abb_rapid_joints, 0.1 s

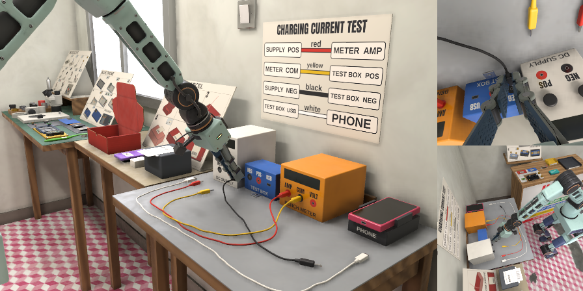R joints -18 39 -12 103 23 4 -12, 679 75 811, 58 0 -82, -1 100 0, 10. Torso joints 257. Base. Camera 47 -700 1152, 58 77 -25, 80 -60 -1
MoveAbsJ [-18.1,38.9,-12.3,103.4,22.9,3.8,-12.0], vmax, fine, tool0;
g_MoveTo 10.0;
Set_torso [256.9];
Set_base [0.0,0.0,0.0];

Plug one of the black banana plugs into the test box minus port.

MoveAbsJ [-17.0,39.4,-11.0,104.0,22.9,0.6,-12.1], vmax, fine, tool0;
g_MoveTo 6.1;
